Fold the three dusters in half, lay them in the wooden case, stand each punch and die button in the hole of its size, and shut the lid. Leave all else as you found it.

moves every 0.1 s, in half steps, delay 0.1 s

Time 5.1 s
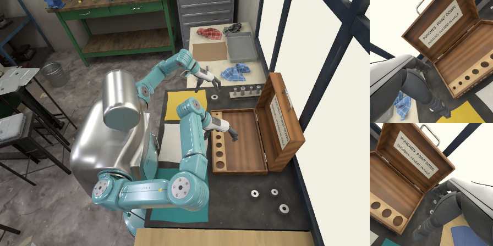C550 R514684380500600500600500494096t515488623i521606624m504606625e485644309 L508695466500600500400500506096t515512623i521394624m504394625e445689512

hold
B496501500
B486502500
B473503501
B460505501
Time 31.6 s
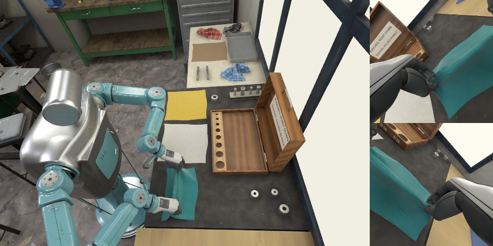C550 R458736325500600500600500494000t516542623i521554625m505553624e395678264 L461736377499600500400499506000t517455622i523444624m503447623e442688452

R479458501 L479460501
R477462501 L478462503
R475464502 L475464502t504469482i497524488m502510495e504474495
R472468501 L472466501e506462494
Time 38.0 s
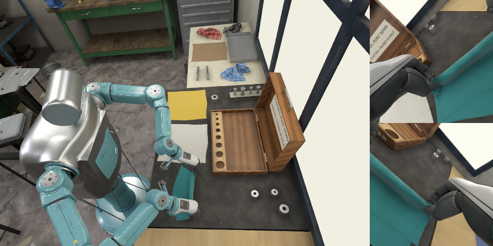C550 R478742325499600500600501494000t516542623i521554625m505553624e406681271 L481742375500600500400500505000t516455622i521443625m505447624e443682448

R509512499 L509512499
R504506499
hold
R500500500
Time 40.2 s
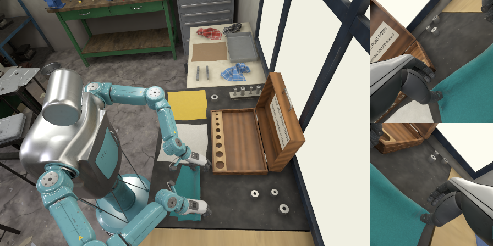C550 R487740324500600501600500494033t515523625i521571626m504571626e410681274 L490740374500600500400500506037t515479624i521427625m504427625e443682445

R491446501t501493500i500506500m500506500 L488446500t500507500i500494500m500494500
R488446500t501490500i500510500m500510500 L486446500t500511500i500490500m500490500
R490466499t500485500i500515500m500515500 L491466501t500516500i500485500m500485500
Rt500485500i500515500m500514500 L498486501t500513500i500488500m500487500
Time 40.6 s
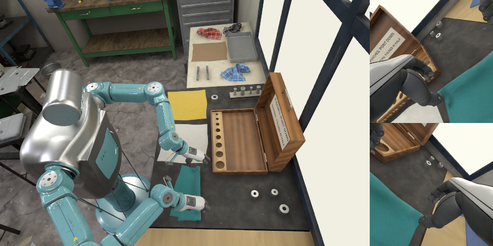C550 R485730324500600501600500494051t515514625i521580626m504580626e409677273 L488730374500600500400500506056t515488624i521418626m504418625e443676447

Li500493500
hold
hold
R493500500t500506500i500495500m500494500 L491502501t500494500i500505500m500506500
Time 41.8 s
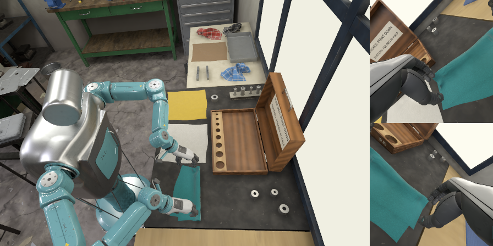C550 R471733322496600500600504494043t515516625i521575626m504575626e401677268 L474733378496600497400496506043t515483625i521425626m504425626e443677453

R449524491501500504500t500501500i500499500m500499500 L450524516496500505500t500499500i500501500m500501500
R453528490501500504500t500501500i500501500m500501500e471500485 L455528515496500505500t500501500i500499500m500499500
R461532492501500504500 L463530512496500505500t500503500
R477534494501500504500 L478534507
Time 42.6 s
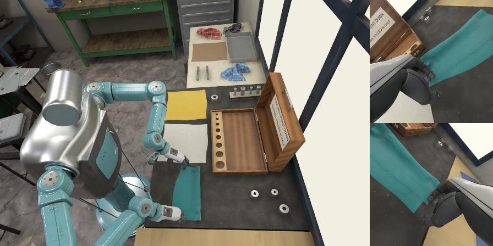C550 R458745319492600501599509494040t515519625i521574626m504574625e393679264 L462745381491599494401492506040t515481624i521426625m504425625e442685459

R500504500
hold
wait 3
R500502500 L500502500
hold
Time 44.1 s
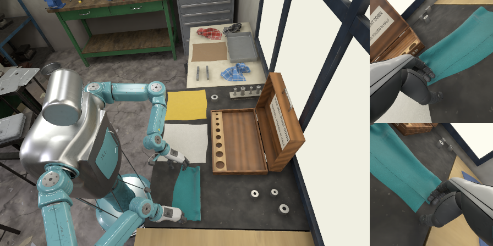C550 R458747320492600501599508494040t515519625i521574625m504574625e393680264 L462746381492599494401492506040t515481624i521425625m504425625e442685459

R486502500 L484502498m500501500
R486502500 L483502499
R486502500 L484502498
R486502500 L484502498
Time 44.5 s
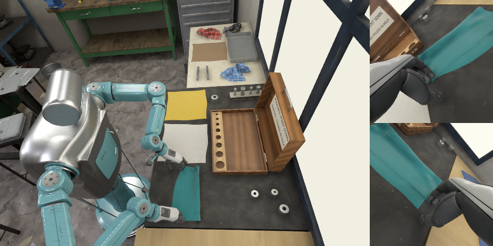C550 R456747320492600501599508494040t515519625i521576626m504574625e392680263 L459746381491599494401492506040t515481624i521425626m505426625e442686459

R487502502i501498499 L484502498i500502500
R487502502i501497499 L486502497
R487502502 L486502497
R486500500 L484502498
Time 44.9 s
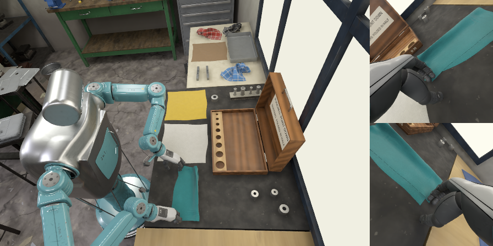C550 R453747320492600501599508494040t515519625i522575625m504574625e390680262 L456746381491599494401492506040t515481624i521426626m504426625e442686458

R486500500i499498500 L486500500
R488502500 L487500499
R488502500 L486502497i500501499
R488502500 L489502498
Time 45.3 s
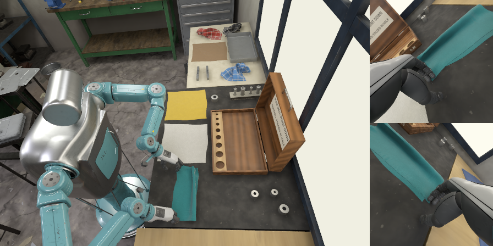C550 R450747320492600501599508494040t515519625i521574625m504574625e389680262 L454747381491599494401492506039t515481624i521426626m504426625e442687458

hold
Li500499500
Ri500498501 Li500499501m499500500
hold
hold
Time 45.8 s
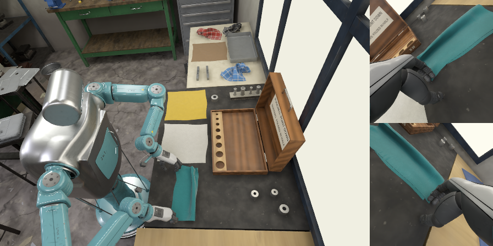C550 R449747320492600501599508494039t515519625i521574626m504574625e388680261 L452747380491599494401492507040t515481624i521426625m504426625e442687457

R500502500
L503500501
R499502503i500499499 L507502503
R499502506 L510502505i500499500m501500500
R500502507 L512502507
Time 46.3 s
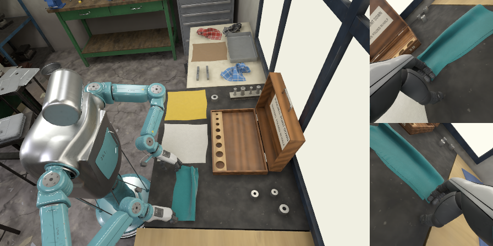C550 R449747320492600501599508494039t515519625i521574626m504574625e388680262 L453747381491599494401492507039t515481624i521427625m504426625e442687458

R500502507 L512502507
R500500507 L512504507i500497500m500499501
R500500507i501500500 L513504506
R502502506i501501500 L514504507m500498501
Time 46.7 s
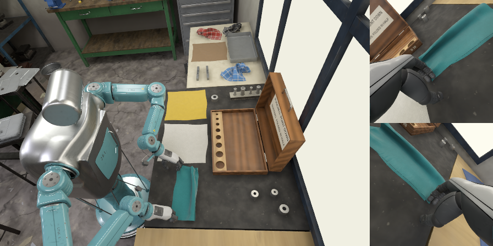C550 R449747322492600501599508494039t515519625i521573625m504574625e389680262 L455747382491599494401492507038t515481624i521427625m505428625e442687459

R501502504 L513502508i500496500m499496501
R501502504 L513504508
R500502507 L513504506m499496501
R500502507i500502501 L513504506m500495501
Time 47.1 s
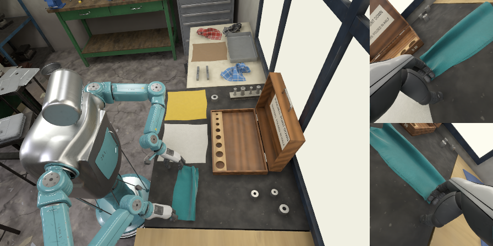C550 R449747323492600501599508494039t515519625i521573625m504574625e390681262 L458747383491599494401492507039t515481624i521426625m504428625e442687461

R500502507 L514504507i500497501
L513504508
R501504504 L513504508m500495502
R501504504
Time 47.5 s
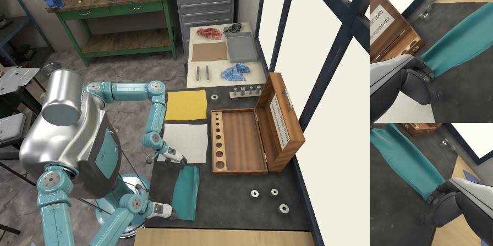C550 R449747324492600501599508493039t515519625i521574626m504574625e391681263 L460747384491599494401492507039t515481624i521426625m504426625e441686462

Ri501502500 Lm500495502
hold
hold
R501490502500498500500i501502500 L504492502
R499476503t500497499i501505500m500503500 L502478503503500498500t500503500i499495500m499491501
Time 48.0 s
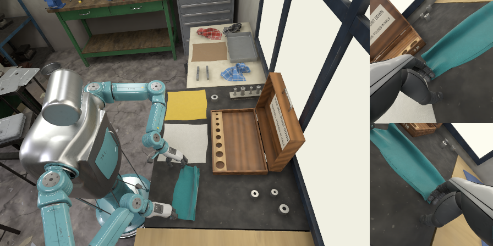C550 R449747324492600501599508494040t515519625i521574625m504574625e391681263 L460747385491599494401492507040t515481624i521425626m504426625e441686462

R501460502498500497500t500492500i500509500m500508500 L501462502504500495500t500509500i500491500m499489500
R501452504499500496500t500487500i500512500m500513500 L498452504506500494500t500514500i500489500m500489499
R508450519499500496500t500483500i499515500m500516500 L504448517504500495500t500517500i500486500m500488499
R517450537499500496500m500512500 L508448531502500496500e500462526
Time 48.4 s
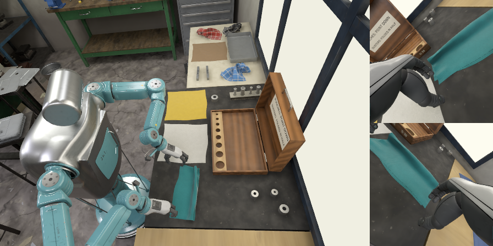C550 R449738325494600500600506494060t515510625i522586625m504584625e391679262 L461738386495600497400495506063t515491624i521414626m504412626e442683462

R525454557499500496500m500507500 L513454546502500496500
R530458571501502497500i500502500 L515458557502502496500
R532466582501502497500 L518466565502502496500
R531474585499502496500e585490564 L518474567502502496500
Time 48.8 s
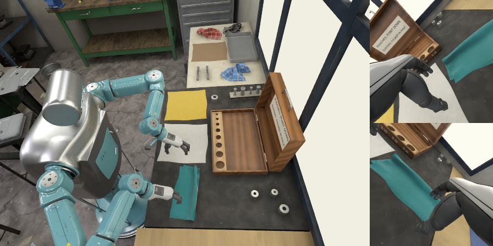C550 R454729338497600500600503493079t515500624i521594625m504594625e402678268 L464729396498600498400498507079t515501624i521406626m504406625e441676471

R526486583 L517486566
R522494578 L515492564502500499500
R519498576501502497500 L513498563502502499500e472492559
R518500575 L513500563e469492558
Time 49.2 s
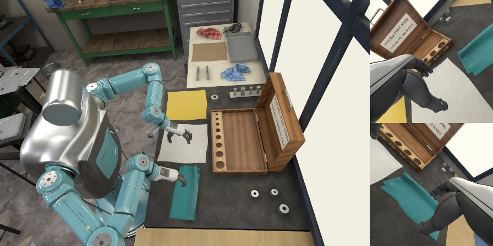C550 R460726355499600500600501492079t515499624i521594625m504594625e419677283 L467726410499600499400499508080t515501624i521406626m504406625e437674484

R516502576 L512502566e464496559
R516502576 L513504568e461500557
R514504577500502500500 L511506569502502499500e458500556
R512506578 L510506570e455500556
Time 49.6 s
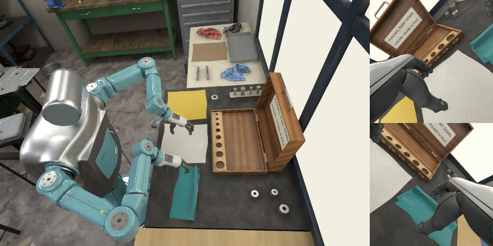C550 R463726371500600500600500491079t515499624i521594625m504594625e429677298 L470726424500600500400500509080t515501624i521406626m504406625e429673497

R514508579 L511508572500502500500e451502553
R514508579501502497500 L511508572e449502550
R509510573 L510510567500502500500e452502543
R505512563 L509510561
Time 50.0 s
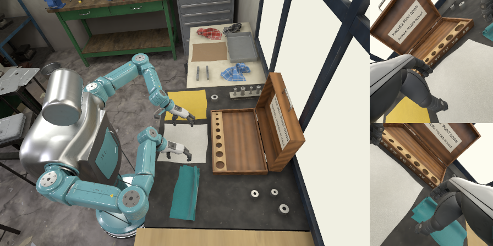C550 R466728388500600500599500490079t515499624i521594625m504594625e435678315 L472728439500600500401500510080t515501624i521406626m504406625e419673508

R504510547 L506510546
R503508534 L504508531
R502504518 L501504516
hold
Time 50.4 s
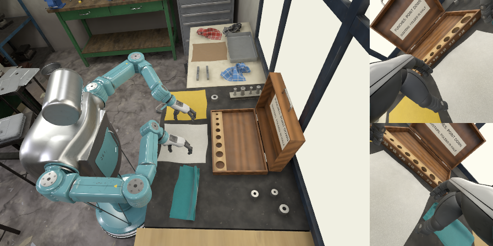C550 R467730397500600499599500490079t515499624i521594625m504594625e436679325 L473730448500600500401500511080t515501624i521406626m504406625e412673514

L500500500499500498500
hold
hold
R500506500 L501508497
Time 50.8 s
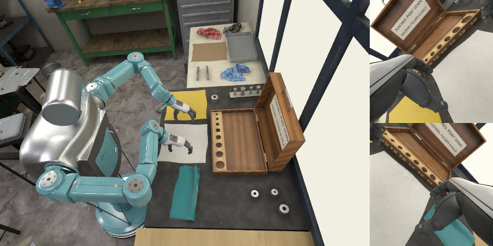C550 R467730397500600500599499490079t515499624i521594625m504594625e437680326 L473730448501600499401501511080t515501624i521406626m504406625e411674514

R500516500 L501516497
R500528500500502500500 L500526500
R500534500 L500534500
R500542500 L500544500
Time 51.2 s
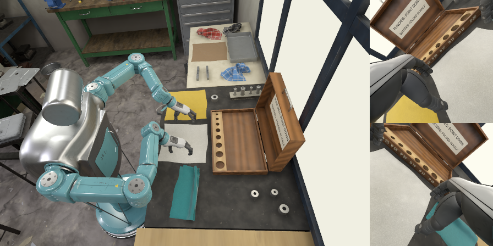C550 R467734397501600500599499489079t515499624i521594625m504594625e436681326 L473734448501600500401501511080t515501624i521406626m504406625e411675514

R502546499 L501546497
R503546501 L499544498
R501540502 L500540500
R500530500 L500530500
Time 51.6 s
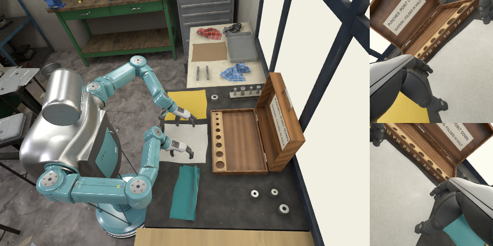C550 R467743397500600500599500489079t515499624i521594625m504594625e436686327 L473743448501600499401501511080t515501624i521406626m504406625e412679513

R500520500 L500520500e505502497
L499510498
R500504500
L500500500
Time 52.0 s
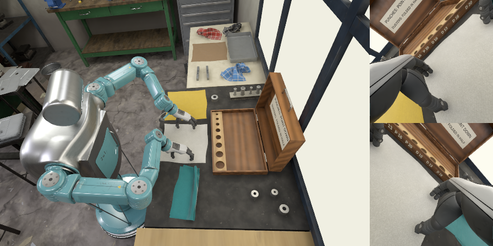C550 R467747397500600500599500489079t515499624i521594625m504594625e435688327 L473747448501600499401501511080t515501624i521406626m504406625e413680513

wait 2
R500502500 L500502500
R500504500 L500504500
R500508500 L500508500
R500510500 L500510500
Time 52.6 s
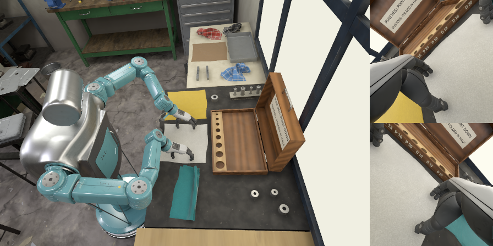C550 R467747397501600500599499489079t515499624i521594625m504594625e435689327 L473747448501600500401501511080t515501624i521406626m504406625e413680512

R500510500 L500510500
Lm501499500
hold
Rm500501501
Rt500503501m500499501 L500510500t500497501i500499500m500501501
Rt500509501i500495501m500497501 Lt500490501i500504500m500503500
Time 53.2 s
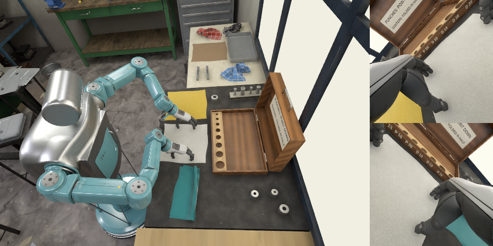C550 R467747397501600500599499489079t515499624i521594625m504594625e435689327 L473747448501600500401501511080t515501624i521406626m504406625e413681512

R499508498t501516501i500491501m500494500 Lt501482501i500509501m500506501
Rt501524500i500487501m500492500 Lt501474500i500514501m501509500
Rt502534497i500482499m500487499 Lt502462496i500520499m501513499
Rt503538494i499479498m500487499 L501510502t503461494i500521498m501514499
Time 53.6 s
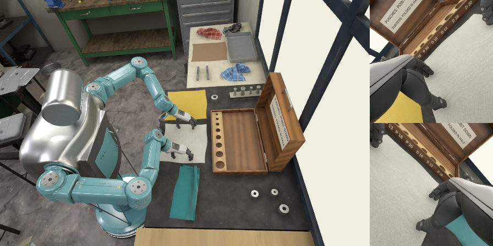C550 R467747397501600500599499489064t515508625i521586626m504589625e435689327 L473747447501600500401501511065t514493625i521414627m504412625e413681512

Rt503536491i499478496m500486498 L502510503t504464491i500522496m500514498
R503508498i500481495m500484498 Lt502480493i499520495m500516498
Rt500507497i500486497m500489499 L494508502501500502500t500494498i499514497m500511499
R497504499500500500500t498487504i500502500m500501501 Lt499513504i500498500m500499501
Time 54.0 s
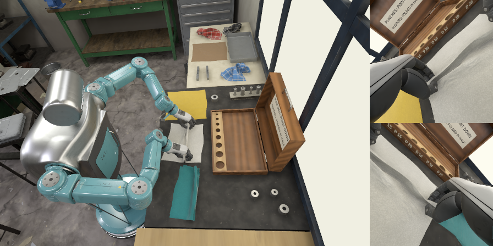C550 R468748397501600500599499489005t518546617i521563623m504571623e435689327 L474748448501600499401502511006t518454617i521436623m504430623e413681512

Rt498470507i500517503m500511502 Lt498529507i501484502m500488502
Rt498468506i500521503m500514502 Lt498532505i501481502m500485502
Rt499477503i501520502m500514502 Lt499523503i501480502m500485502
Rt499481501i501515500m500510501 Lt499519501i500486500m500489501
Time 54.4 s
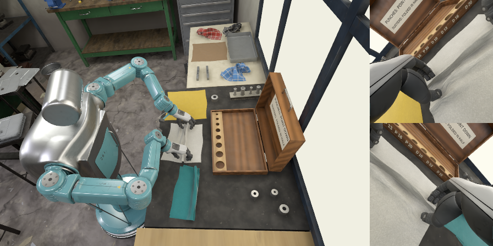C550 R467747397501600500599499489040t516523623i521577625m504579625e435689327 L473747448502600500401502511040t516477623i521422625m504421625e413681512

Rt499483501i501511500 Lt499517501i500492500m499492501
Rt499483500i500501500 Lt499517500i500501500
Rt499485500i500496500 Lt499515500i500504500
Rt499486499 Lt500513500i500505501m500498501
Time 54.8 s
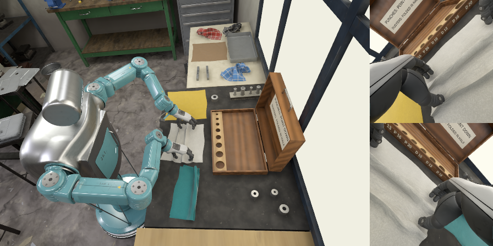C550 R468747397501600500599499489059t515513624i522587625m504586625e435689327 L474747447501600500401501511059t515488624i521414625m504414625e413681512

Rt499500500i500496500m500496500 L497510502t500499500i500505500m500504500
Rt500504500i500496500 Lt500496500m500505500
R497510499t500504500m500495500 Lt500495500
Rt500505500 Lt500494500m500501500
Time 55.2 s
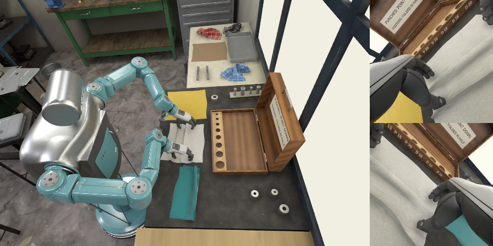C550 R467747397501600500599499489061t515507624i521582625m504585625e435689327 L474747447502600500401502511061t515493624i521419625m504414625e413681512

R500508500t500506500m500495500 Lt500498500i500501500
Rt501513500i499493500m500496500 L498512501t501486499i500508499m500505499
Rt501525497i499485498m500492499 Lt502474497i499516498m500510499
Rt502534494i499480496m501488498 L499510503t503465493i499520496m501513498
Rt503537491i500479495m501485498 Lt504462491i499519496m501515498
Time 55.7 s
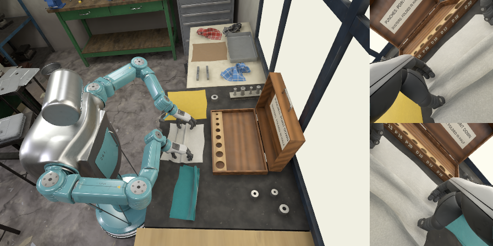C550 R467747397501600500599499489050t515513624i521574625m504583625e435689327 L473747447501600500401501511051t514488624i521427624m504417625e413681512

Rt502522494i500487497m500488498 Lt502478494i500513497m500513498
R497506499t500503500i500496500m500490500 Lt500497500i500505500m500510499
R496506501t499493503i500500501 L494508502t499506503i500501501m500506501
R498508501t499492504i500501502m500496501 Lt498508504i500500502
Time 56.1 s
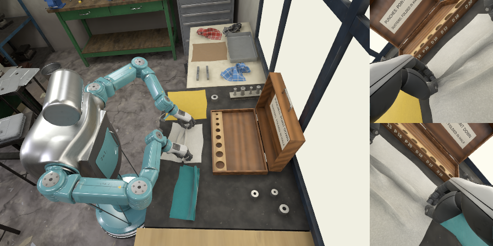C550 R468748397502600500599498489006t517543619i521558622m504571623e435689327 L474748448502600500401502511006t517457618i520442622m504431623e413681512

Rt499492503i500502502 L497510499t499508503
Rt499494502i500502502 Lt499506502m500502501
R496510501t499495502m500496501 Lt499504502i501498501
Rt500494502i500503501m500497501 L496512501t499504501i501497501m500501501
R496510501t500491502i501508501m500500501 Lt499509502i501491502m500497501
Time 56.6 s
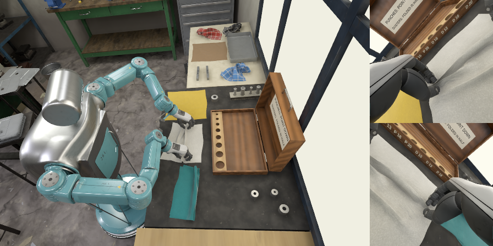C550 R468747397502600500599498489013t516535622i521558624m504570624e435689327 L474748447502600500401502511012t516465622i521443624m504433624e413681512

Rt499486502i501513501m500504501 Lt499514502i500485502m500494501
R496510501t499485502i500513501m500505501 Lt499515502i500484501m500493501
Rt499485502i500512501 L498512501t500516502i500484501m500493501
Rt500484501i500509500m500505500 Lt500516502i500486501m500493501
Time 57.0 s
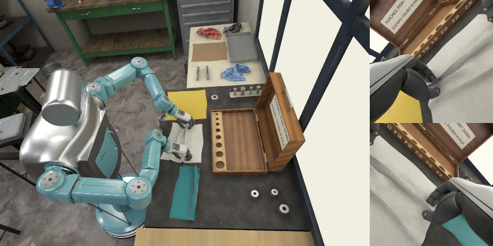C550 R468747397502600500599498489024t515530623i521569625m504571625e435689327 L473747447502600500401502511022t515469623i521435624m504430624e413681512

R498508501t500484501 L497510502t500517502i500489501
Rt500484501i500506500m500505500 Lt500517502m500495502
Rt500485501m500503501 L497512502t500517501
Rt500486501 L497512502t500516501
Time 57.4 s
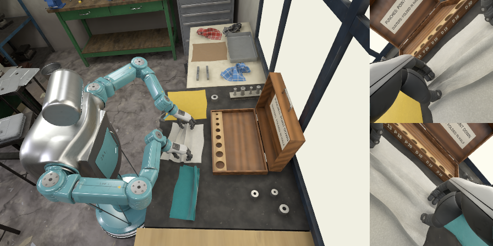C550 R468747397501600500599499489037t515522623i521576625m504575625e435689327 L474747447502600500401502511038t515476624i521421625m504425625e413681512

Rt500498502i500497501m500497501 Lt500503501i500503500m500502500
R497510499t500502501i500496500m500496500 L495510503t500498501i500505500m500503500
R497510499t500503500i500495500
Rt500505499i500496499m500498499 Lt500498500i500505500
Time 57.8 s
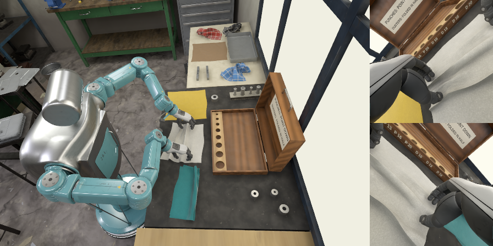C550 R467747397501600500599499489040t515520624i521575626m504574625e435689327 L474747447501600500401501511040t515480624i521422625m504426625e413681512

R500508500t501516497i500489498m500495499 Li500501500m500501500
R502508499t502526493i499484496m500491498 Lt501490498i500506499m500504499
Lt502481496i500511498m500507498
Rt501511497i500494499m500493499 Lt502479495i500512498m500508498
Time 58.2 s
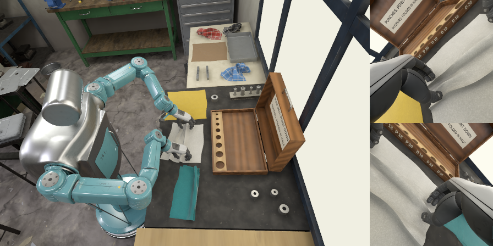C550 R467747397501600500599499489019t516533622i521564623m504570624e435689327 L473747447501600500401501511036t515478624i521427625m504427625e413681512

R500506500t500498502i500501501 L501508502t501483496i500507499
R498508501t499493504i501502502m500497501 Lt500495499i500502500m500503500
Rt499492503i500503501 L498506501t499504502i500499501
Rt499494502i500503501 L498508501t499506503i500498501m500501501
